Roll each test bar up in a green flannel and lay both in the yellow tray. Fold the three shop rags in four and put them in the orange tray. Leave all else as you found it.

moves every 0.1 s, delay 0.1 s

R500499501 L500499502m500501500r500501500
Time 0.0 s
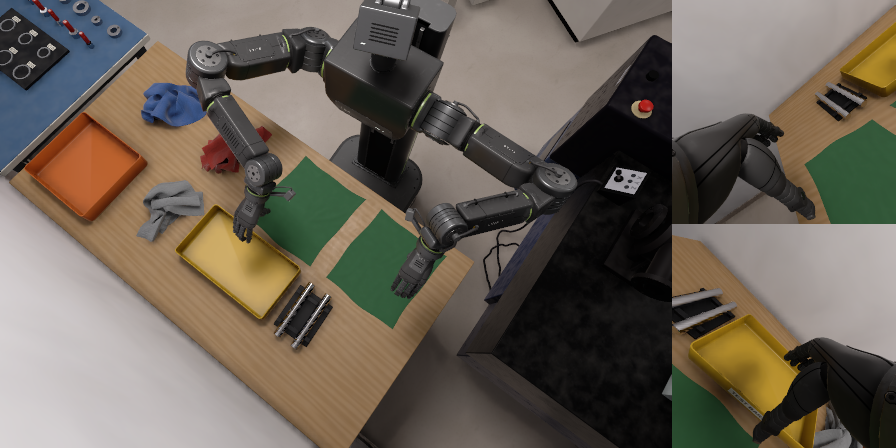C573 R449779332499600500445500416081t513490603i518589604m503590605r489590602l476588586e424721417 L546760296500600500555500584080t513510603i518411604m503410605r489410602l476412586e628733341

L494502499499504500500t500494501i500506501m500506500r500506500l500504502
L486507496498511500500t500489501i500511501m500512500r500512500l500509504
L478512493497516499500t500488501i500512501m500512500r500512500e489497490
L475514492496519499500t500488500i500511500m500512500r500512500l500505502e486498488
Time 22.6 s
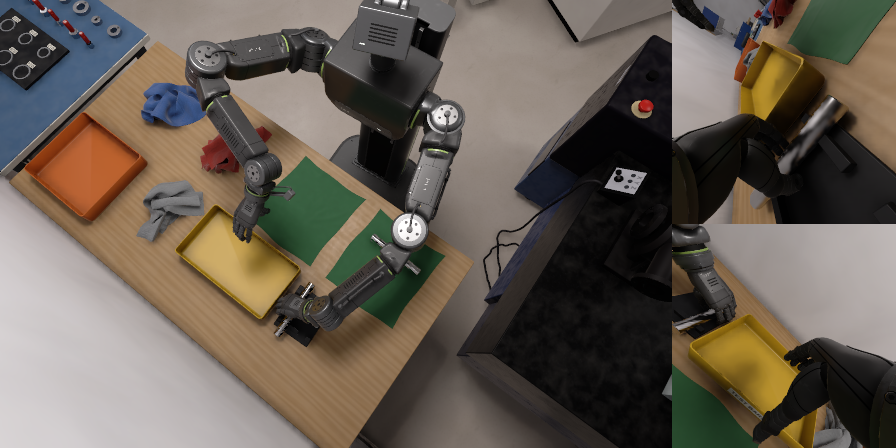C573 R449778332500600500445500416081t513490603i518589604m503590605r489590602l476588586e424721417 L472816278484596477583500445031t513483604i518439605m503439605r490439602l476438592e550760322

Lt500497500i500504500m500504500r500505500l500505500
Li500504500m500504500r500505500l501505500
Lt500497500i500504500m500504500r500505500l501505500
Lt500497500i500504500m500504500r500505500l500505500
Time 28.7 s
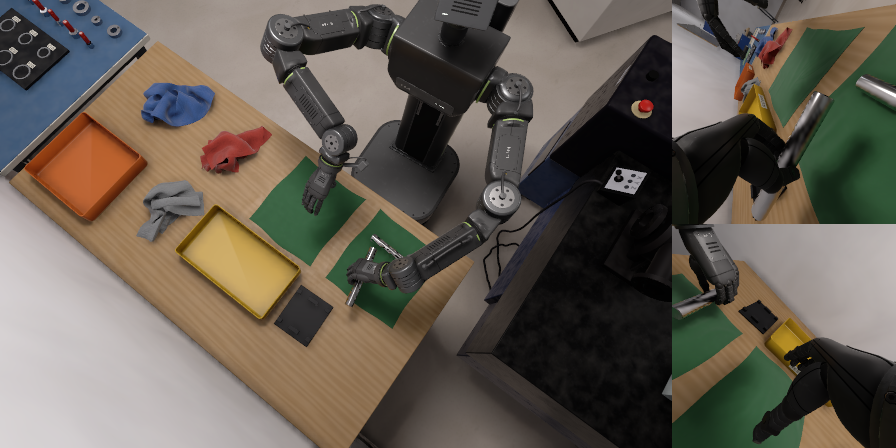C573 R495779352500600500445500416081t513490603i518589604m503590605r489590602l476588586e470721437 L521800299484596477583500445017t513476604i514446605m503446605r490449603l477450592e605750339

R487502516t500511501i500489501m500489500r500489500l500492504 L492498520499488500500
R482502521t500511501i500487501m500488500r500488500l500492504 L488498527499485500500
R480502523t500512500i500489500m500488500r500488500l500494503 L488497530499484500500
R480502523t500511500i500489500m500488500r500488500l501492502 L487497530499483500500
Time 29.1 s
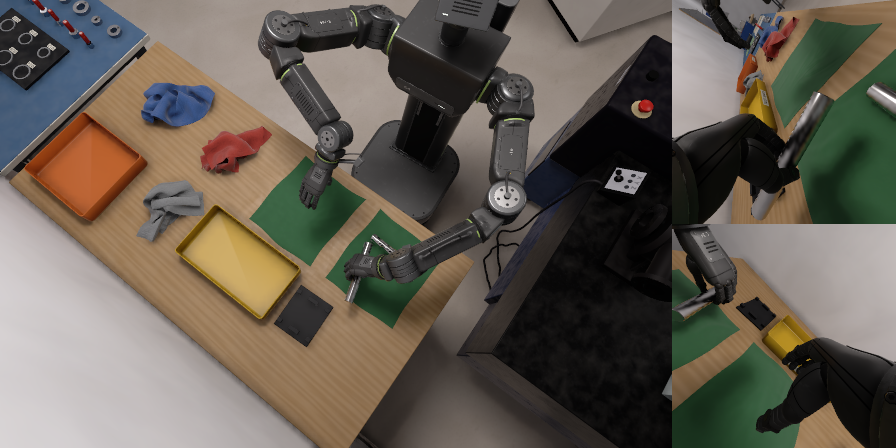C573 R491779356500600500445500416064t513500605i518577606m503578605r490578602l476580590e466723444 L518800305488596474590499456017t513476604i514446605m503446605r490449603l477450592e609746338

R480503522t500511500i500490500m500489500r500489500l501490502 L487497529499483501500t499465483i502523490r500506498e496477502
R480503522t500510500i500495500m500497500r500494500l500492501 L487497529500483501500e490474504
R481503522t500501500i500499500m500499500r500499500l500498500 L488497529500483501500e487469507
R481502523t500502500i500497500m500498500r500499500l500497500 L488498529500483500500t499464482i498520491
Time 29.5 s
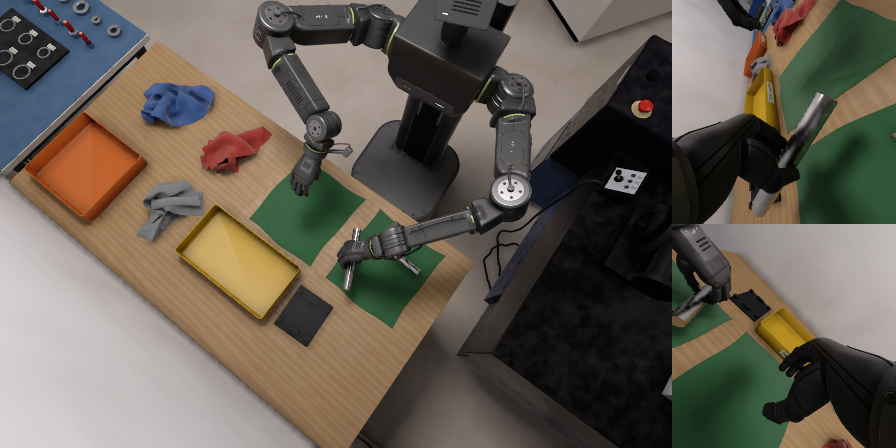C573 R483781364500600500445500416042t513513605i518567606m503568605r490567602l477570592e462725453 L513800315494596471597499476017t511477604i520448605m504446605r489448603l477450592e607737339

R481502523t501515497i500490498m500493499l500498500 L489498528500483500500e479474510
R480502522t500501500i500499500m500498500 L488498528500483500500t502463482i496518492r501508497e478481510
R481503522 L488498528500483500500e481490508
R481502522 L488498528499483501500t505464482i495516493r502510496e481498506
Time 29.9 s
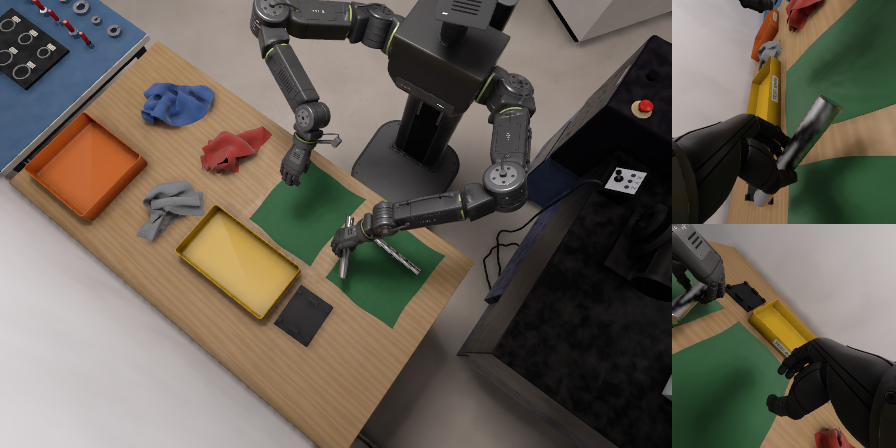C573 R476782371500600500445500416032t513519604i518562605m503564605r490566602l477568592e460727462 L509800324500595470600499496017t509477604i521449605m504446605r489446604l477450592e600729343

R481502522500501500500 L488498528499483501500i497518492
R481502522 L487497528499483501500
R481503522 L487498528499483501500t505464482r501508497
R482504522 L486501531499483500500e474508509
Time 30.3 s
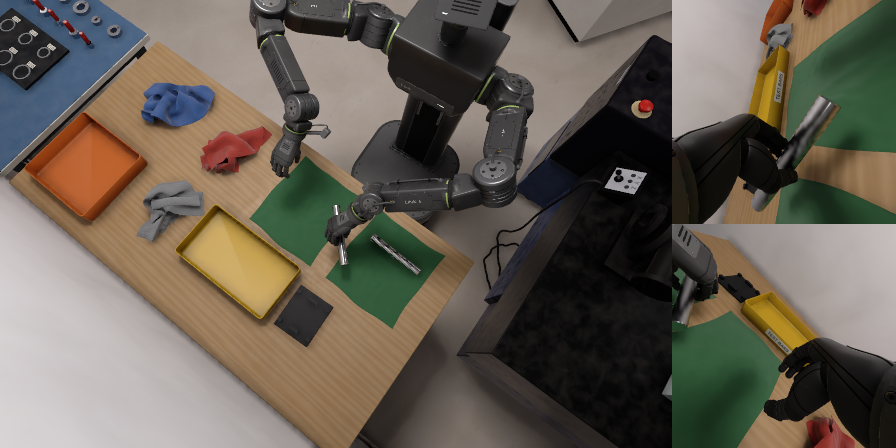C573 R469783379500600500445500417039t513513605i518565606m503566605r490566602l477568592e458731472 L505801333506595470599499516017t509477604i518448605m504446605r490447603l477450592e593729345

R482504523 L485504533500483500500e470514510
R482504523 L484506535500483500500t506464482i499520491r500507498
R482504523 L483506536500483501500
R483505524 L483506536500483501500
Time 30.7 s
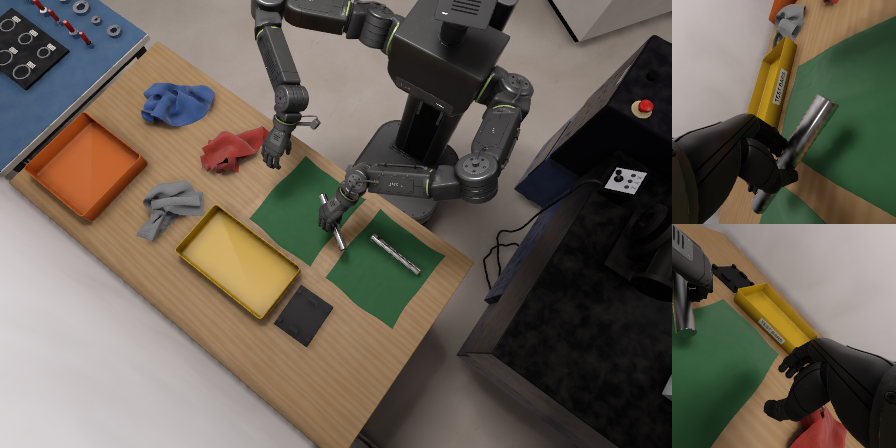C573 R462785386500600500445500417039t513513605i518565606m503566605r490566602l477568592e458735482 L499803344512595471593499536017t511477604i520448605m504446605r490447603l477450592e583732350

R483505524 L484507536500483500500
R483505524 L484507536500483500500e465520522
R483505523 L484507536500483500500e467527522
R483504523 L483508536500483500500t506464482r501507497e469535523
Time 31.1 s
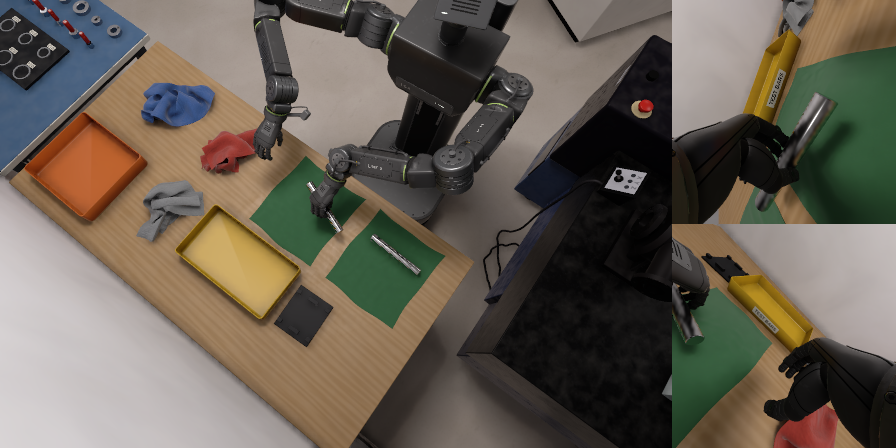C573 R456786393500600500445500417039t513513605i518565606m503566605r490566602l477568592e459738489 L493806355517595474585499553017t511477604i522449605m504446605r489448603l477450592e573736355

R484504522 L485507533499484500500e470531526
R489503516 L490504523499489501500
hold
L500498504500498501500i494520490r500504499
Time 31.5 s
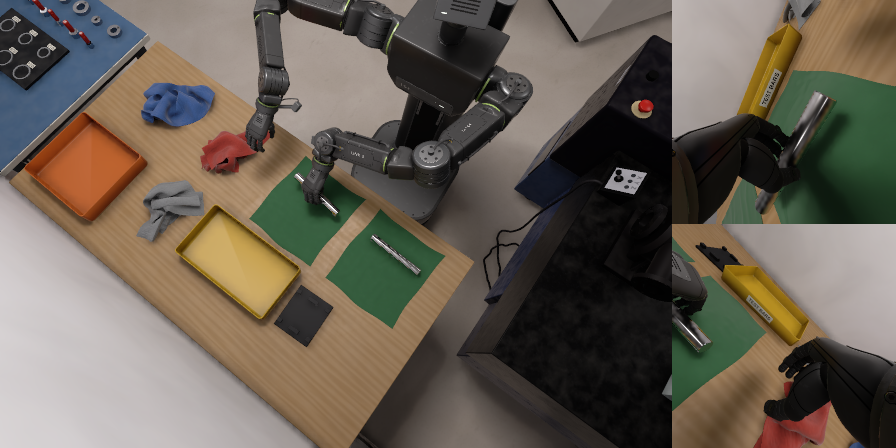C573 R450788401500600500445500417039t513513605i518565606m503566605r490566602l477568592e460743497 L488809367522595477573500569017t513477604i523448605m504447605r490449602l477450592e563746363

R502498500
hold
Li495521490r501505498
hold
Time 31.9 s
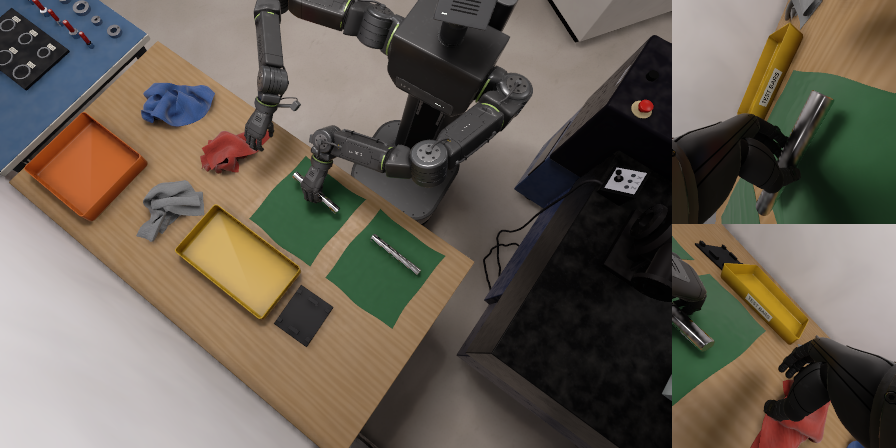C573 R450788401500600500445500417039t513513605i518565606m503566605r490566602l477568592e460743497 L488809367522595478572500569017t513477604i521448605m504447605r489449602l477450592e563747364

hold
R503498501 L502497500
R503497501
hold
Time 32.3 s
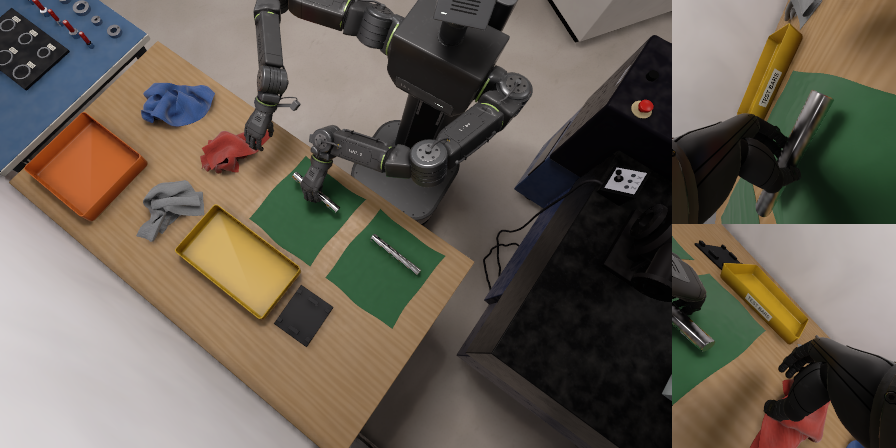C573 R450788401500600500445500417039t513513605i518565606m503566605r490566602l477568592e461743497 L488809367522595478572500569016t514477604i521448605m504447605r490449602l477450592e563747364

hold
Lt504463481r500504499
hold
hold
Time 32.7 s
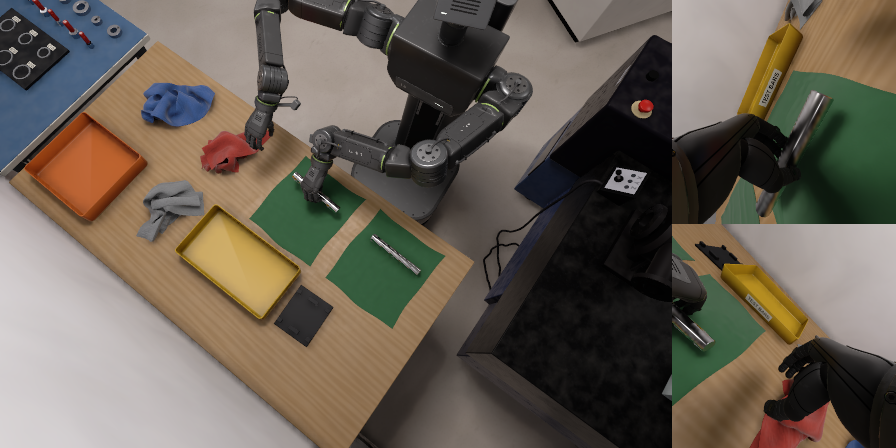C573 R450788401500600500445500417039t513513605i518565606m503566605r490566602l477568592e461743497 L488809367522595478572500569016t514477604i521448605m504447605r490449602l477450592e563747363

L502502501499499498500
L502507501498499497500e493502508
L503511502498498496500e490503511
L503511502498498496500e491501511
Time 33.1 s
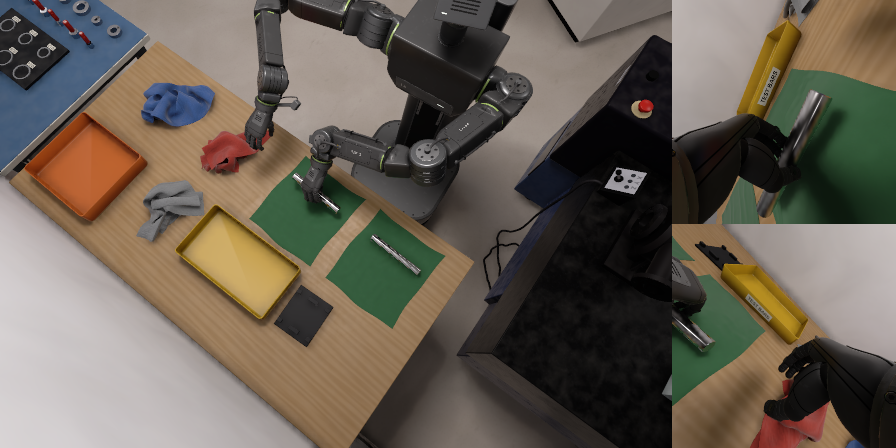C573 R450788401500600500445500417039t513513605i518565606m503566605r490566602l477568592e461743497 L488811367524594477572499570016t514477604i521448605m504447605r489450602l477450592e562747365

L502509502
L502507501i496522489r501505498
L502505500499500500500
L502505500
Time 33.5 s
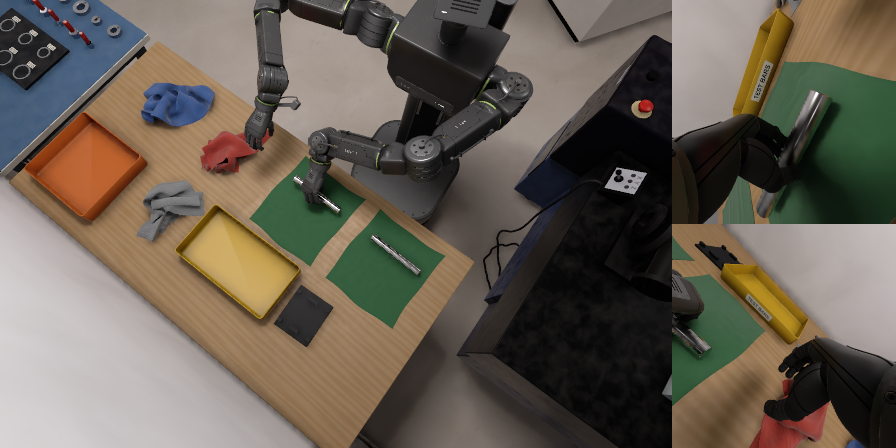C573 R450788401500600500445500417039t513513605i518565606m503566605r490566602l477568592e461742497 L488815367527593476570497571016t514477604i520448605m504447605r490450602l477450592e560748367

Li499521491r501503499
L501500501
Lt501465482r500501500
hold
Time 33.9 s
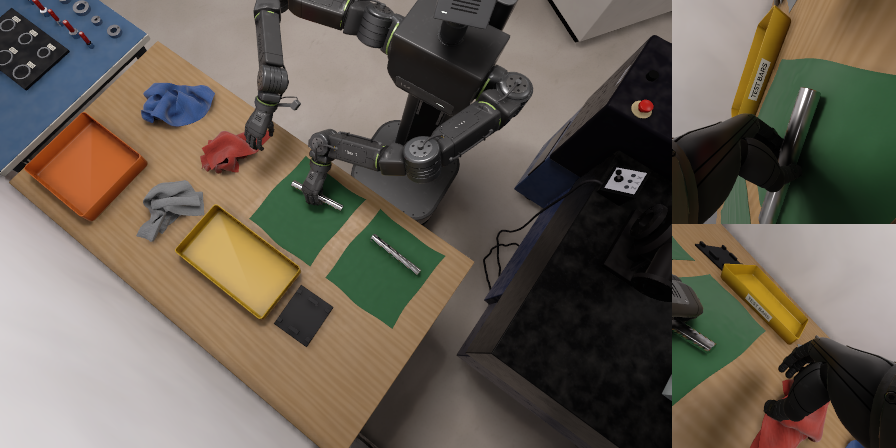C573 R450788401500600500445500417039t513513605i518565606m503566605r490566602l477568592e461742497 L488817367528593475571498571015t517475604i515447605m504448605r491452601l477450592e560749367

Lt499466483m500511495
hold
L502498501t498482493i501512496m500506497
Lt500501500i500501500m501500500r501500500
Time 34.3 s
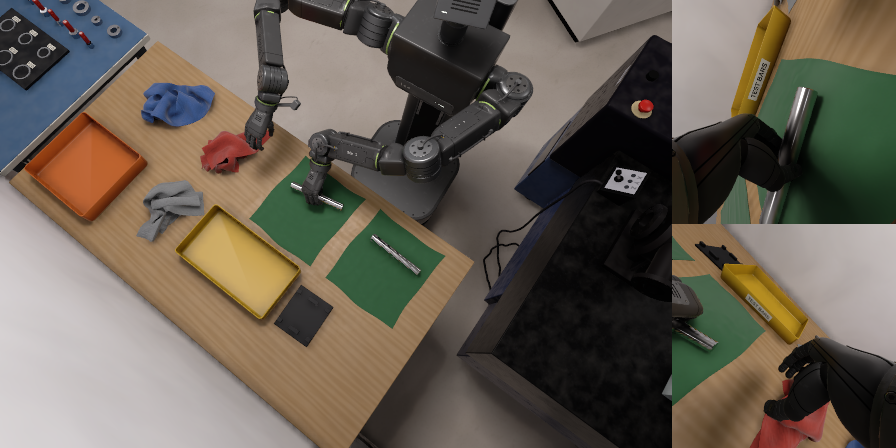C573 R450788401500600500445500417039t513513605i518565606m503566605r490566602l477568592e461742497 L488817367528593475571498571015t517475604i515446605m503448605r490452601l477450592e560749367

Li500499500m501499500r500499500l500499500
Lt500501500i500499500m501498500r500498500l500498500
L501497501t499500500i500499500m500498500r500497500l500497500
L501497500t499501499i500499499m500497499r500496500l500496500
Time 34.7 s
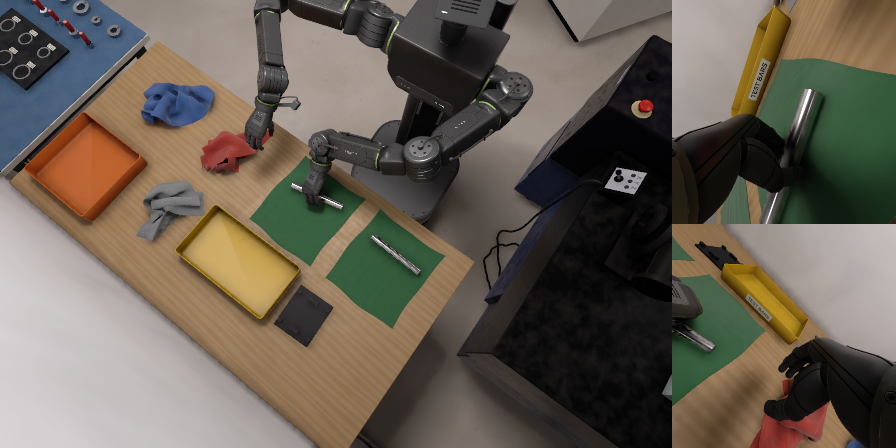C573 R450788401500600500445500417039t513513605i518565606m503566605r490566602l477568592e461742497 L488817367527593475571498571021t518479604i515444606m504446605r490451601l477449592e560749367

Lt497507499i500493499m500492500r500488501l499488500
Lt496510500i501488499m500490500l499486500
Lt496508501i502491500r499490500l500489500
Lt497503500i502497500r499493500l501494500
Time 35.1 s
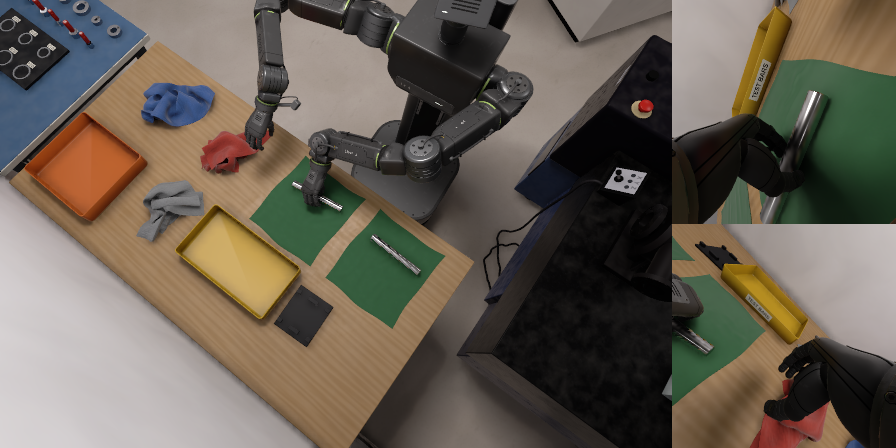C573 R450788401500600500445500417039t513513605i518565606m503566605r490566602l477568592e461742497 L488817367527593475571498571038t515486604i516434605m504437605r490440602l476436592e560749367

Lt498500500
hold
L501498501
L501492501
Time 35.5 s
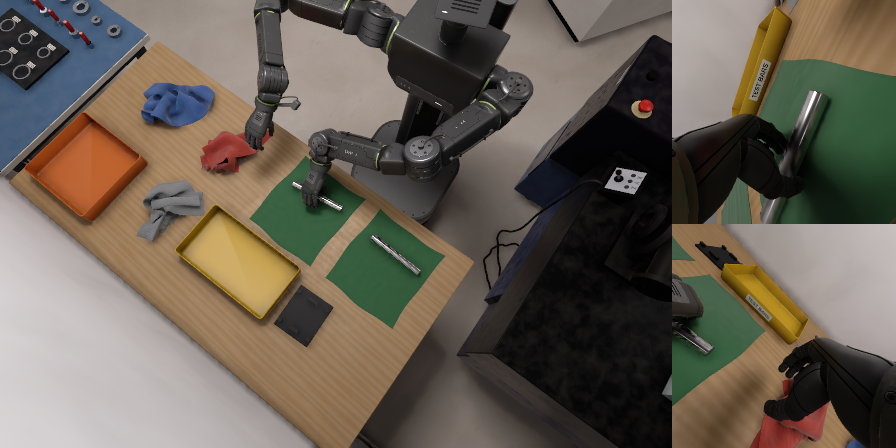C573 R450788401500600500445500417039t513513605i518565606m503566605r490566602l477568592e461742497 L488817367527593475571498571041t513488604i517434605m504435605r489434602l477432592e560749367

L501486501
L502481500e501485500
L503479499501500501500e501482499
L509481498503498504500e509485490
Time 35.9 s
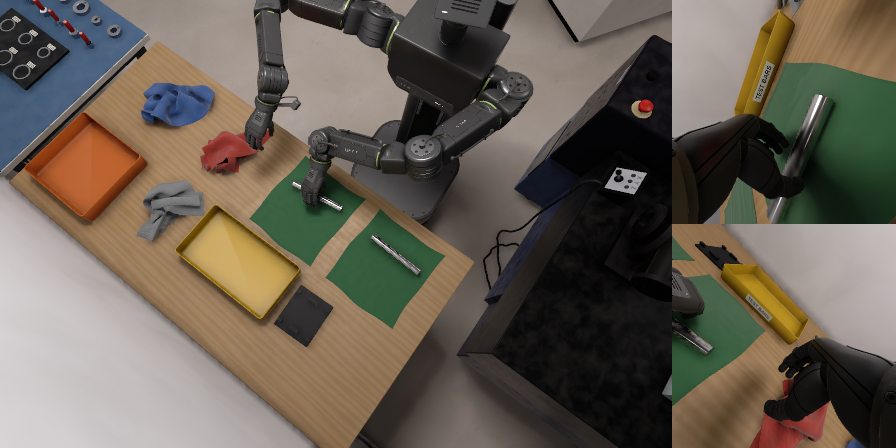C573 R450788401500600500445500417039t513513605i518565606m503566605r490566602l477568592e461742497 L488813367527593475571498571040t513488604i517434605m504435605r489434602l477432592e560747367

L515484497506496508500
L520487496509495511500
L521487496510495512500
R502499500 L522488496510495512500e528487476
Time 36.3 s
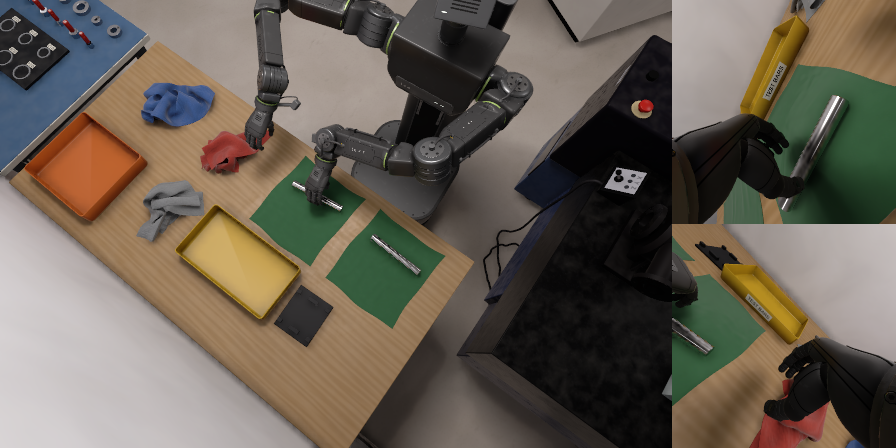C573 R450788401500600500445500417039t513513605i518565606m503566605r490566602l477568592e461742497 L493807367519597483568500574040t513487604i517434605m504435605r489434602l477432592e568741359

L522488496510495512500e528483479
L522489496510495511500e528480482
L521489496510496511500e529486482
L515492497507497507500
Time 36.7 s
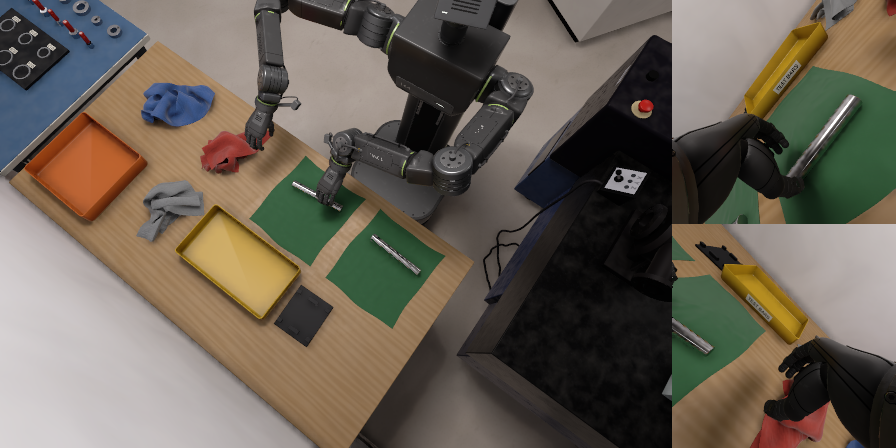C573 R450788401500600500445500417039t513513605i518565606m503566605r490566602l477568592e461743497 L499803366505600495563501577040t513487604i517434605m504435605r489434602l477432592e578735352

hold
hold
hold
hold
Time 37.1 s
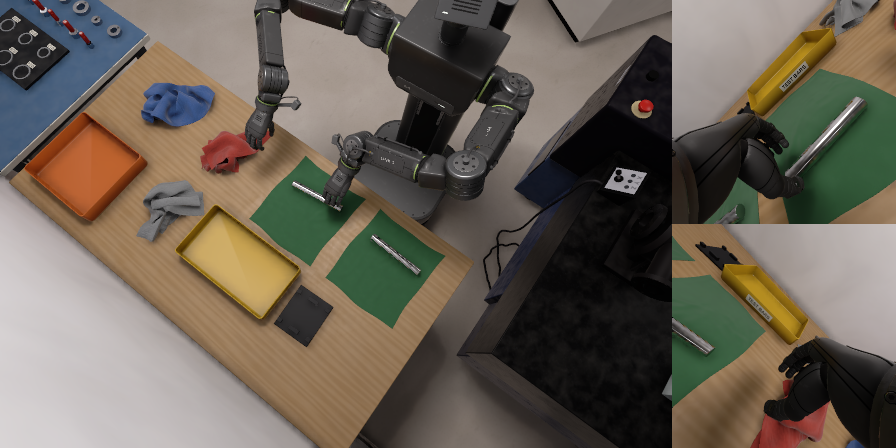C573 R450788401500600500445500417039t513513605i518565606m503566605r490566602l477568592e461743497 L502802365500600500562500578040t513487604i517434605m504435605r489434602l477432592e581734350

hold
L502499499
hold
L501500499
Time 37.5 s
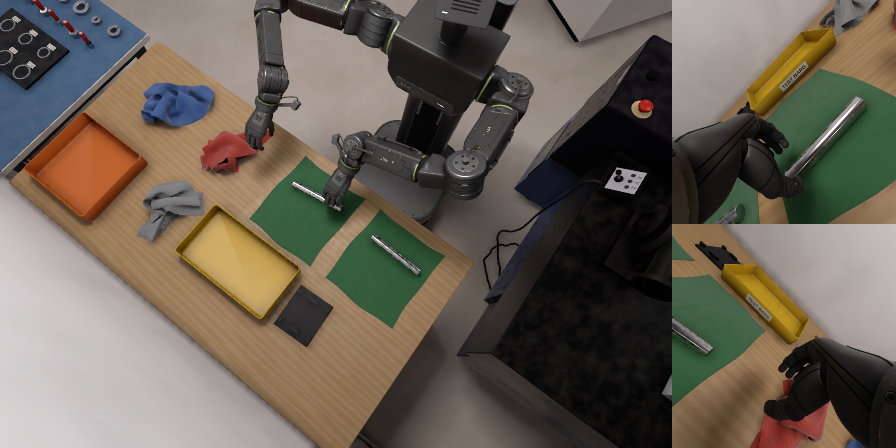C573 R450788401500600500445500417039t513513605i518565606m503566605r490566602l477568592e461742497 L502802365501600500562500579040t513487604i517434605m504435605r489434602l477432592e581734350

hold
hold
hold
L493503503500497501500
L483508505500495501500
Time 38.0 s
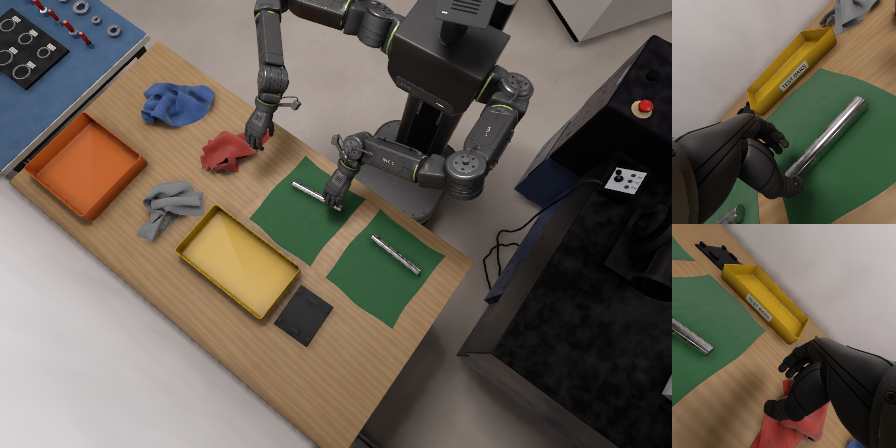C573 R450788401500600500445500417039t513513605i518565606m503566605r490566602l477568592e461742497 L502802365501600500562500579040t513487604i517434605m504435605r489434602l477432592e581734350

L476511507500494500500e473507518
L474512508500493500500e471512520
L474512508499493500500e473520519
L476512508499493501500e477530516
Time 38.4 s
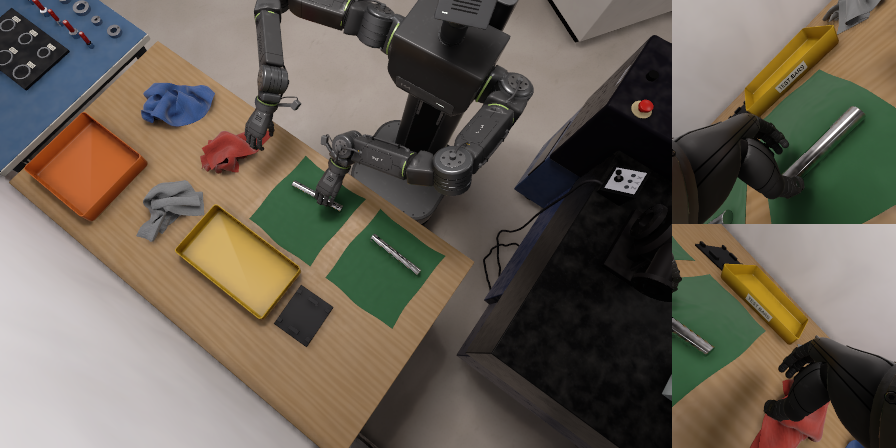C573 R450788401500600500445500417039t513513605i518565606m503566605r490566602l477568592e461743497 L493806367501600500556499583040t513487604i517434605m504435605r489434602l477432592e571739356

L484513505e486528510
L493514503e491524506
L499515501e497519501
L501515500e500519500
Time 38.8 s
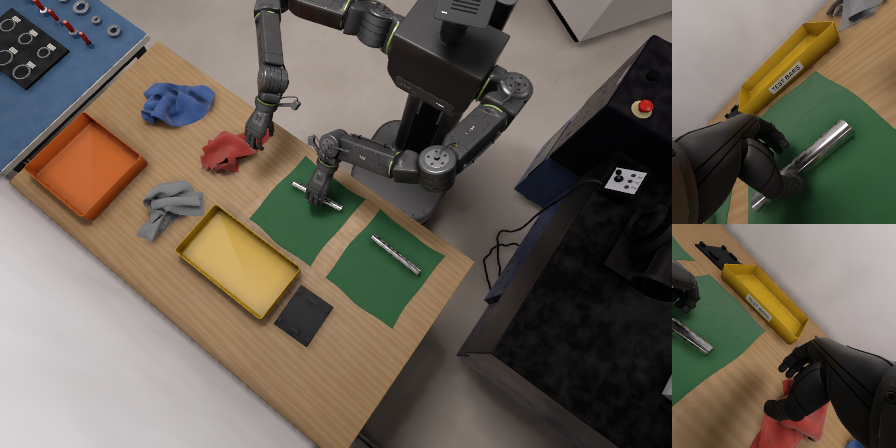C573 R450788401500600500445500417039t513513605i518565606m503566605r490566602l477568592e460742497 L488810368501600500551500586040t513487604i517434605m504435605r489434602l477432592e567746359

L501515500e499518501
L501515500e500519501
L501510500
hold
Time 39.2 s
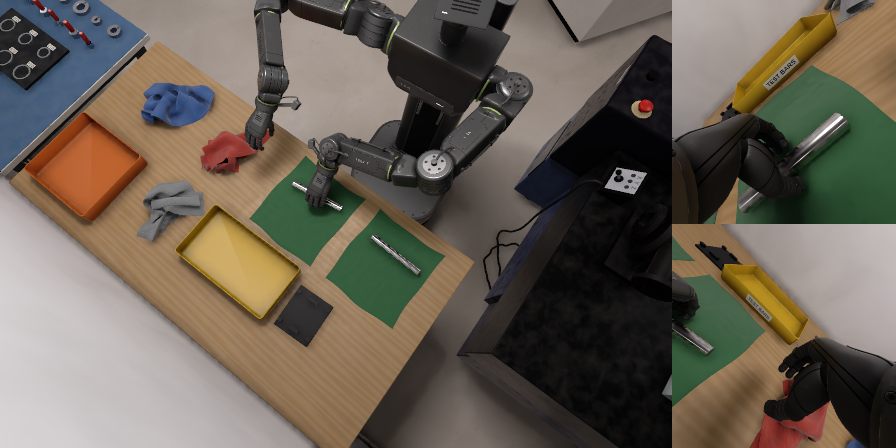C573 R450788401500600500445500417039t513513605i518565606m503566605r490566602l477568592e461742497 L487816368500600500551500586040t513487604i517434605m504435605r489434602l477432592e567752359

hold
hold
Lt500497500i500502500m500502500r500503500l500502500
Lt500495500i500505500m500505500r500505500l500504500
Lt500495500r500505500l500504500
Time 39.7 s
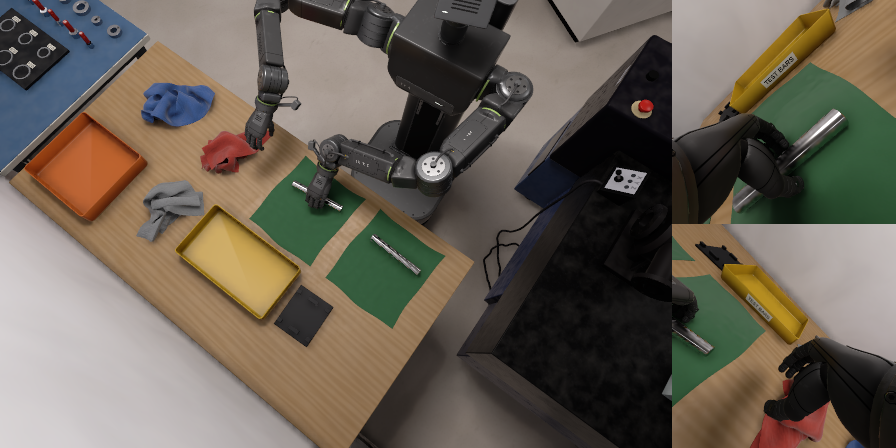C573 R450788401500600500445500417039t513513605i518565606m503566605r490566602l477568592e461742497 L487817368500600500551500586038t513486604i517435605m504436605r489435602l477433592e568754359

Lt500496500i500504500m500504500r500505500l500504500
Lt500496500i500504500m500504500r500505500l500504500
Lt500496500i501504500m500504500r500505500l500504500
Lt500496500i501504500m500504500r500505500l500505500
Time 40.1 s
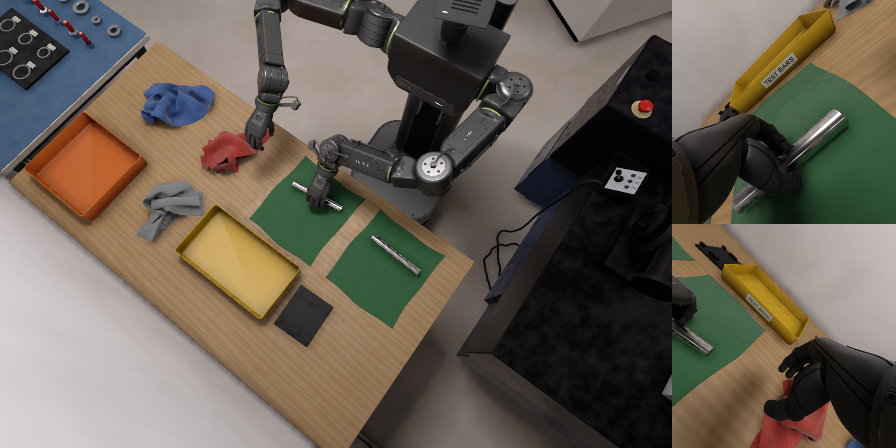C573 R450788401500600500445500417039t513513605i518565606m503566605r490566602l477568592e461742497 L487817368500600500551500586027t513481604i517440605m504441605r489442602l476438592e568754359

Lt500496500i500504500m500499500r500501500l500505500
Lt500496500i500504500m500499500r500499500l500505500
Lt499500500i500501500m499500500r500501500l501504500
Lt501487496i500507498m500505499r500502499
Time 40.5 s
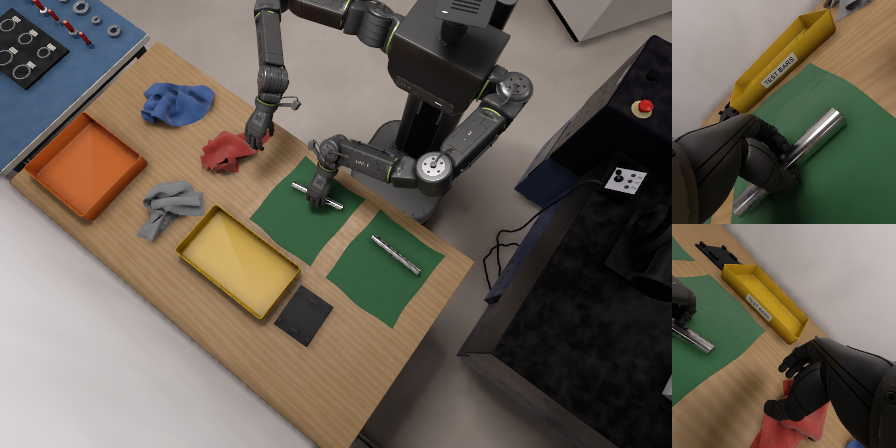C573 R450788401500600500445500417039t513513605i518565606m503566605r490566602l477568592e461742497 L487817368500600500551500586023t513478605i518443606m503442605r489443602l477445592e568754359

Lt503473489i499515495m500509497r500504499
Lt505464482i499520492m501511496r501506498l500501500
Li499520492
Lt504466483i499522492m500512496l500502500
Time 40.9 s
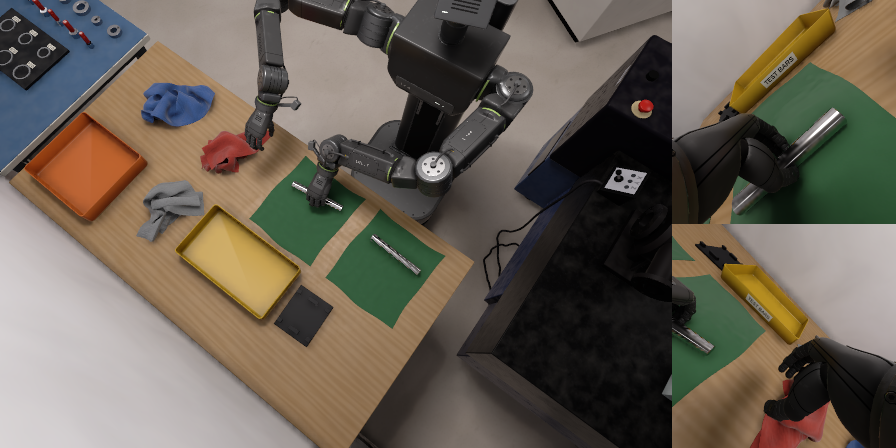C573 R450788401500600500445500417039t513513605i518565606m503566605r490566602l477568592e461742497 L487817368500600500551500586018t513475604i518444605m504444605r490444602l477446592e568754359

Ll500501500
hold
Li501522491
hold
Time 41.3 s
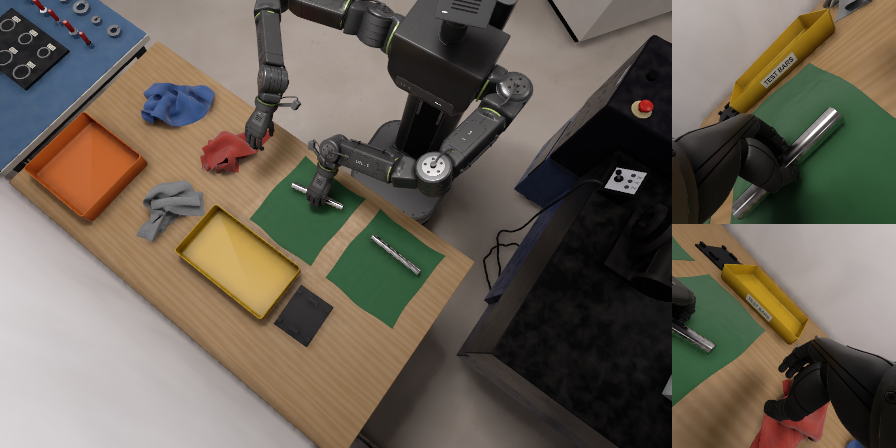C573 R450788401500600500445500417039t513513605i518565606m503566605r490566602l477568592e461742497 L487817368500600500552500586018t513475604i517444605m502445605r490445602l477448592e568754359

hold
hold
L501498501
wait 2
L501496501
L501494501e500504500
